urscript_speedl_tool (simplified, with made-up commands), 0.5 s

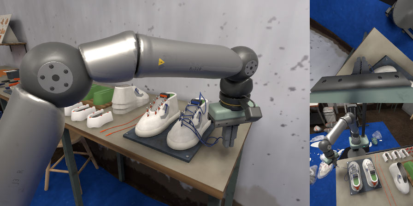R 204 290 445, 7 99 11, -99 9 -15, 3. Base. Camera 374, 0 36 93, 100 0 0

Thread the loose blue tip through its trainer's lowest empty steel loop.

speedl(in_tool([0.008, 0.086, 0.120, -0.03, 0.00, 0.91]), a=5)
rq_move(254)
set_base([0.000, 0.000, 0.000])
